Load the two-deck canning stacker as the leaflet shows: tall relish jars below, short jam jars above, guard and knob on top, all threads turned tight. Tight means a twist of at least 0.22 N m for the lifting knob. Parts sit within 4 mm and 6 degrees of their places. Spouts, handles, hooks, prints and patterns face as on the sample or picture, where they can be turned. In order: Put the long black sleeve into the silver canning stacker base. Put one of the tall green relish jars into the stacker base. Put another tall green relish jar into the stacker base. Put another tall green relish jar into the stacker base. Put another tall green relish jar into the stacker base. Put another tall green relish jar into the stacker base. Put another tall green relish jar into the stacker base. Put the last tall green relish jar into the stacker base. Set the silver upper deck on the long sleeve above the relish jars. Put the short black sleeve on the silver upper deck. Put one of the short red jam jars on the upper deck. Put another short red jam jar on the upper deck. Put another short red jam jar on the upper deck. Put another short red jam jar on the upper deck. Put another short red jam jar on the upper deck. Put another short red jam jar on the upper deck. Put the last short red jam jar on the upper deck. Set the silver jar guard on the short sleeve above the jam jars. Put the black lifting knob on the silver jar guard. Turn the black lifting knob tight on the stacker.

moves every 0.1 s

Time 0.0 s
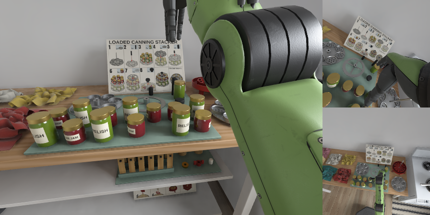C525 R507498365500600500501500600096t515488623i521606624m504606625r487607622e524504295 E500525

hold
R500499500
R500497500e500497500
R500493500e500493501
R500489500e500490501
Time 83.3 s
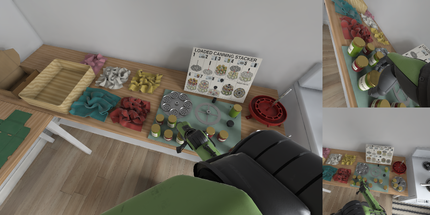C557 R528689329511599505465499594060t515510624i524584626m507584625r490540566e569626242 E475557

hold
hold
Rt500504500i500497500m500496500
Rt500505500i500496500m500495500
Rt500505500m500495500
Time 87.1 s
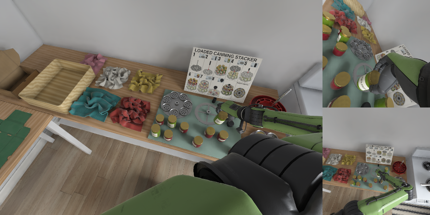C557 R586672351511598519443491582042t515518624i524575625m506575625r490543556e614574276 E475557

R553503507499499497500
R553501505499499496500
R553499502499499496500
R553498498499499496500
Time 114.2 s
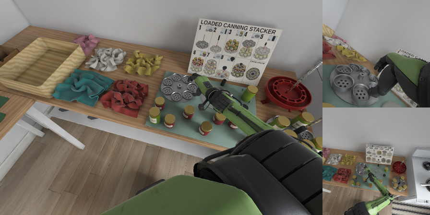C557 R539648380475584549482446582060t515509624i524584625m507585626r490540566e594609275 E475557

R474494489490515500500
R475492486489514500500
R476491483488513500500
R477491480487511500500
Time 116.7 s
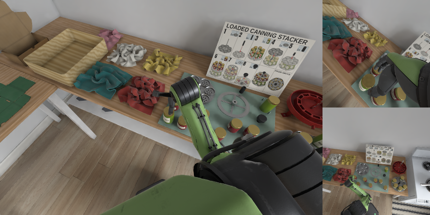C557 R511632341487599490515511598060t515509624i524584625m507585626r490540566e548631277 E475557

hold
R501500499
hold
R500500500
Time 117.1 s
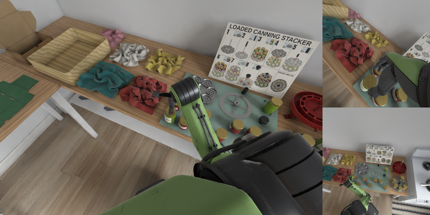C557 R511632341487599491515511598060t515509624i524584625m507585626r490540566e547631277 E475557

hold
hold
R500505501500499500500
R499511502
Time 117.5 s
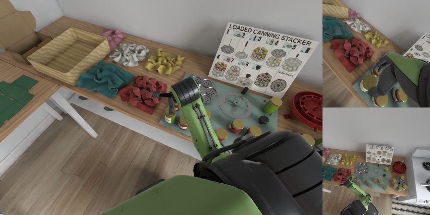C557 R511634341488599491514511598060t515509624i524584625m507585626r490540566e547631277 E475557

R499518502500498500500
R500522500500498500500
R500522500500498500500
R500518500500498500500
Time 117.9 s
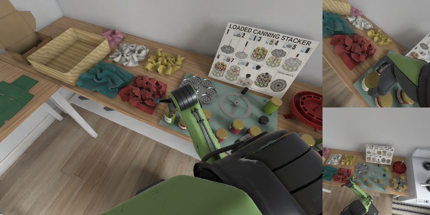C557 R510642341488599490512511599060t515509624i524584625m507585626r490540566e549632272 E475557

R500513500
R500509500
hold
hold
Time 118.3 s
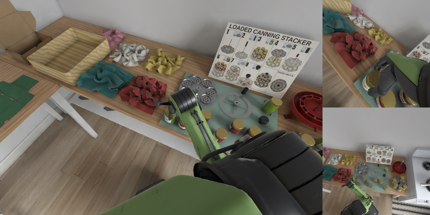C557 R511645341488599490511511599060t515509624i524584625m507585626r490540566e550632269 E475557

hold
Rt500505500i499495500m500495500
hold
Rt500505500i500495500m500495500
Rt500504500i500495500m500494500
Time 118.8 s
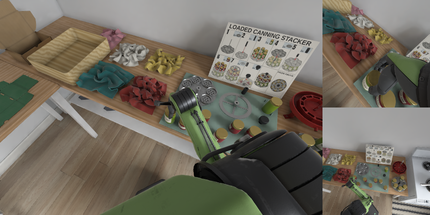C557 R511645341488599490511511599050t515514624i524579626m507580626r490540566e550632269 E475557

Rt500504500i500495500m500494500
Rt500504500i500495500m500494500
Rt500499500i500499500m500499499
Rt500507499i500497499m500496498r500500499
Rt501514498i499495499m499494498r500500497
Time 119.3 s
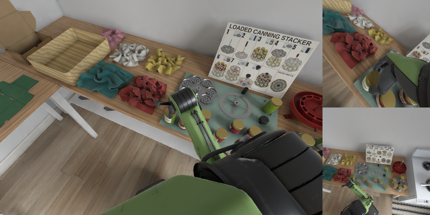C557 R511645341488599490511511599045t515516624i524575625m507576625r490540565e550632269 E475557

Rt501519497i499492499m499491498
Rt501517497r500500497
Rt501518497i499491499m500490498r500500497
hold
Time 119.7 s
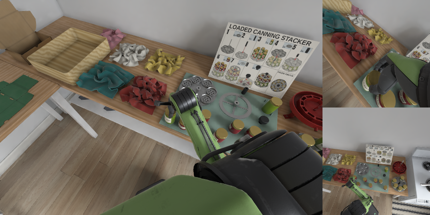C557 R511645341488599490511511599043t515517624i523575626m506575625r490540561e550632269 E475557

Rr500500497
Rr500501497
R499496500
R499489500500501500500r500501497
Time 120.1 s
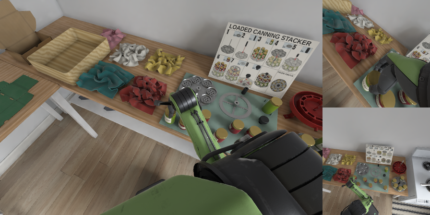C557 R511645341488599490511512599043t515517624i523575626m506575626r490541558e550632270 E475557

R500477501501502500500
R502464503503504501500
R506458510507506502500r500501499
R512460519512508502500
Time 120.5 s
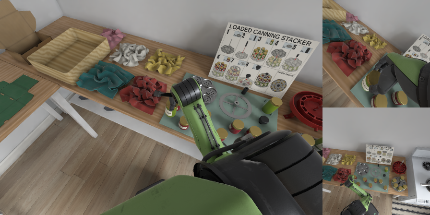C557 R512630344486599498518505598043t515517624i523575626m506575626r490542556e550631277 E475557

R520470529516508502500
R526483536518507501500
R529495539519504500500
R529501539519500500500
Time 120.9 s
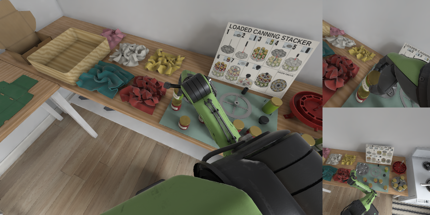C557 R522624360486596524526480595043t515517624i523575626m506575626r490543556e565625282 E475557

R527504536518496500500
R524506531517493500500
R520507526514490501500
R517508521512487501500
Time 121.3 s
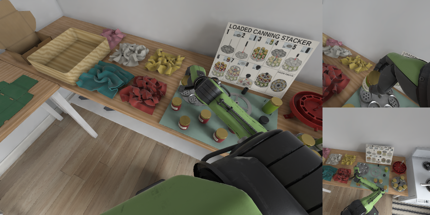C557 R531627373482589542516460590043t515517624i523575626m506575626r490543556e586613280 E475557

R515508516510485501500t500518496r500501500
R514509511508483501500
R512509507506482502500
R510509503504481502500
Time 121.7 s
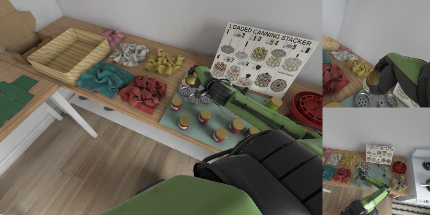C557 R536631377469584545495451587043t514517624i523574626m506575626r490544556e601598280 E475557

R510508499503480502500
R511507495501480502500
R513505493499480502500
R515505490498480501500
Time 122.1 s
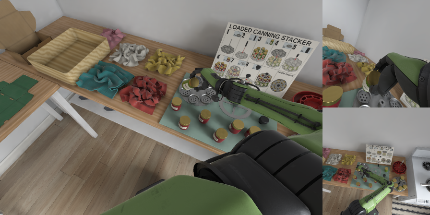C557 R541634375456583535472451582043t514517624i523574626m506575626r490544556e609583283 E475557

R518504489498480500500
R522503487497480500500
R530502486496480499500
R538502485494481498500
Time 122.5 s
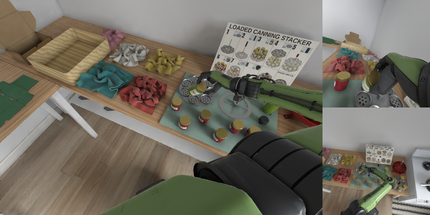C557 R552636369449585517449455573043t514517624i523574626m506575626r490544556e612571287 E475557

R545501485494483496500
R550500486494485495500
R553499487495487494500
R554497487496489494500
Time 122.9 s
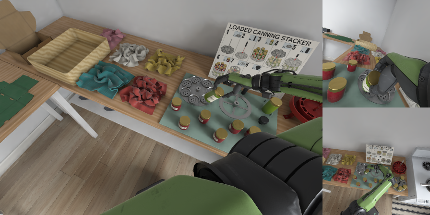C557 R573637363454589500432465564043t514517624i523574626m506575626r490544556e612561292 E475557

R554495486496491494500
R554494485496493494500
R553493483496494494500
R552491482496495494500
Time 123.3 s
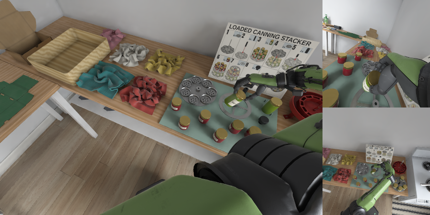C557 R595634356462592491424474559043t514517624i523574626m506575626r490544556e611556295 E475557

R551489480496496494500
R551488477496498495500
R549487475497499495500
R548486473497499495500
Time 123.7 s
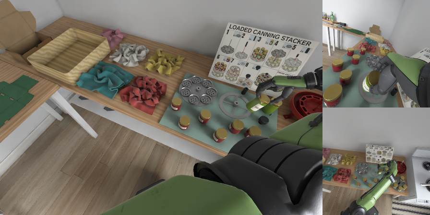C557 R616629347469594486420482558043t514517624i523574626m506575626r490544556e611556295 E475557

R547485471497500494500t502518497
R546484470497502494500
R545482469497503493500
R544481469498504492500
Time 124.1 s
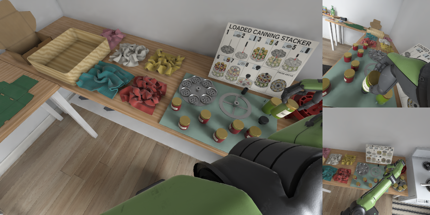C557 R635622335477596483421492561043t515517624i523574626m506575626r490544556e612557293 E475557

R543481468498506492500
R541481467498508491500
R540484466499509490500
R539489467499511489500
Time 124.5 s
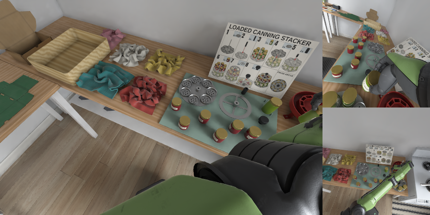C557 R653615321488598484428503570043t515517624i523574626m506575626r490544556e614560289 E475557

R534497472499512490500
R527505480500511491500
R519509488500509493500
R512508494500506495500
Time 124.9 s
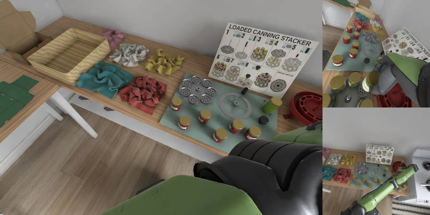C557 R664618314497599484440511579043t515517624i523574626m506575626r490544556e615562284 E475557

R506505497500503497500
hold
hold
hold
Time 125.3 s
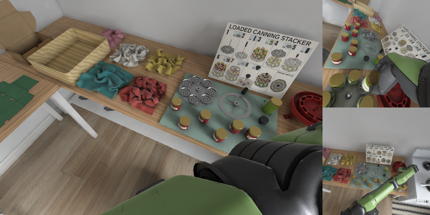C557 R665619313498599484442512580043t515517624i523574626m506575626r490544556e615563283 E475557

R499506500501502501500
R499514500502504501500
R499524500502507501500
R499531500502509501500
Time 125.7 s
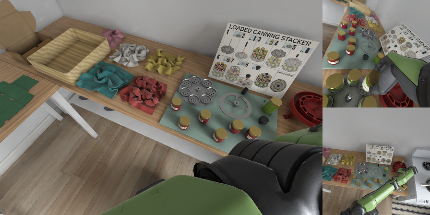C557 R664626314496599487447509584043t515517624i523574626m506575626r490544556e616564281 E475557

R499535500501511501500
R500534499500512500500
R501527500500511499500
R501520500500509499500
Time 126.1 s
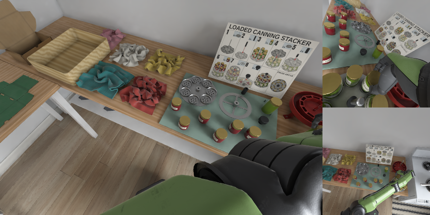C557 R664640313493599488461509592043t515517624i523574626m506575626r490544556e616567277 E475557

R500514500500507500500
R500511500500505500500
R500508500500504500500
R500506500500503500500t501513498i499493498m500493498
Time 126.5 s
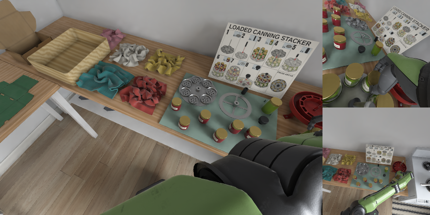C557 R664644313493599488468509594043t515517624i523574626m506575626r490544556e616568275 E475557

R500503500t500505500i500498500m500498500
Rt500499500i500501500m500501500
Rt500498500i500502500m500502500
Rt500497500i500503500m500503500
Rt500496500i500504500m500504500
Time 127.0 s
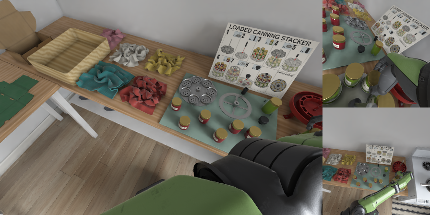C557 R664645313492599488469509595049t514514624i524577626m506578626r490544556e616569275 E475557

Rt500495500i500507500m500506500r500498504
Rt500497500i500505500r500497506
Rr500497507
Rr500499506
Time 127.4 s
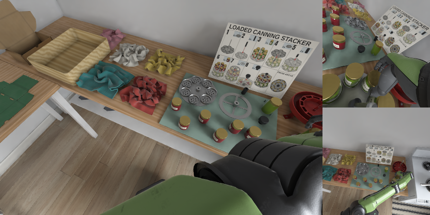C557 R664645313493599488469509595058t514510624i524583626m506583626r490540562e616569275 E475557

hold
hold
R500495500500498500500r500500501
R500489500500495500500t501499500i500501500m500501499r500500501
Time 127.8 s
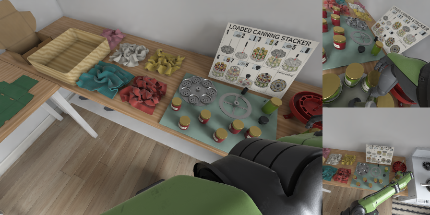C557 R664643313493599488467509594058t514510624i524583626m506583626r490540565e616569275 E475557

R499482502501491500500
R498477504501488500500i500501500
R495479509502485499500
R491483515504483498500
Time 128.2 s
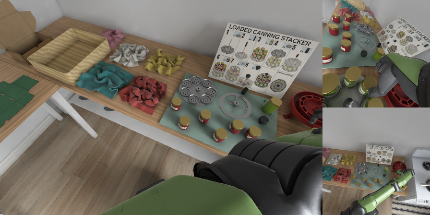C557 R663635316496599490451507587060t515510624i524584626m506584625r490540566e616566278 E475557

R489489520505482498500
R488492522506482497500
R487494523507482497500
R486494523508482497500
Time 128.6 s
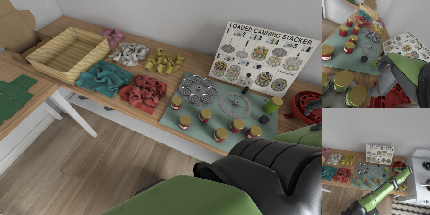C557 R659631326502600499430502571060t515510624i524584626m506584625r490540566e615563283 E475557

R484496523508483497500
R484496524508483496500
R484497524508484496500
R483497525508484496500
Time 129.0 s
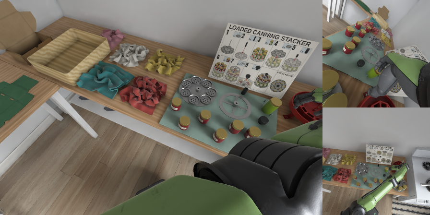C557 R653631336506599511415499553060t515510624i524584626m506584625r490540566e614561287 E475557

R483499525509484497500
R483499525510484497500
R482500524509485497500
R482501523509486496500
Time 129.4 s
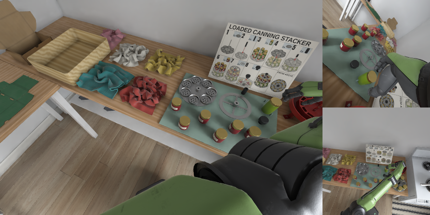C557 R645631347507597525405498532060t515510624i524584626m506584625r490540566e613559291 E475557

R483503522508488497500
R485505518507491497500
R489506512505495498500
R493505508504498498500
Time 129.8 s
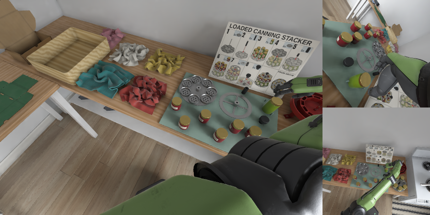C557 R640632354507594534402500521060t515510624i524584626m506584625r490540566e612558293 E475557

R496504503
hold
hold
hold
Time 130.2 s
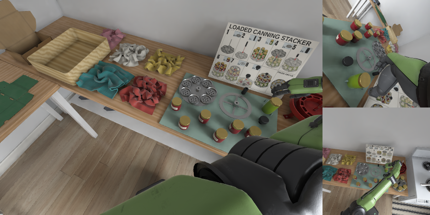C557 R639633355508593535402500521060t515510624i524584626m506584625r490540566e612558293 E475557

R500505499500502500500
R500511499500505500500
R499518499499508500500
R499522499499510500500
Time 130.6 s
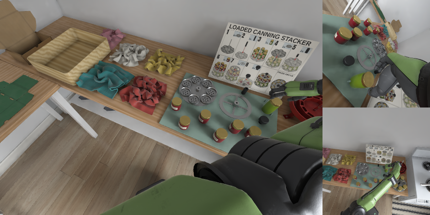C557 R639639354511593534404500529060t515510624i524584626m506584625r490540566e613559292 E475557

R499521500500510500500
R500517500500509500500
R500512500500507500500
R499507500500505500500
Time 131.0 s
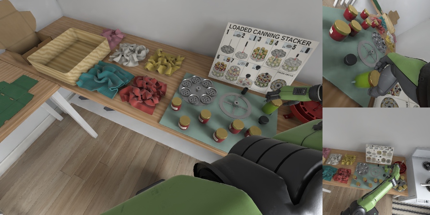C557 R639645354515594532409500540060t515510624i524584626m506584625r490540566e613561289 E475557

R500503500
R500501500
hold
Rt500505500i500496500m500496500
Rm500495500
